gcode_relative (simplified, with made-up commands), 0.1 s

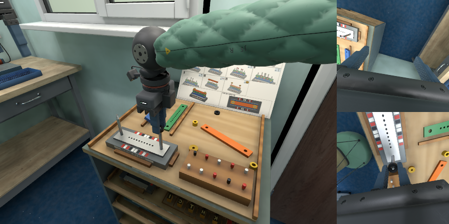R 640 -2 132, 0 0 -100, 100 -9 0, 23. L 590 404 324, 0 0 -100, 0 100 0, 110. Base. Camera 309 -171 431, 76 32 -56, 37 -93 -3

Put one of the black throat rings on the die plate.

T1 G91 G1 X-0.1 Y0.1 Z-10.1 A0.0 B0.0 C0.0 S13.0
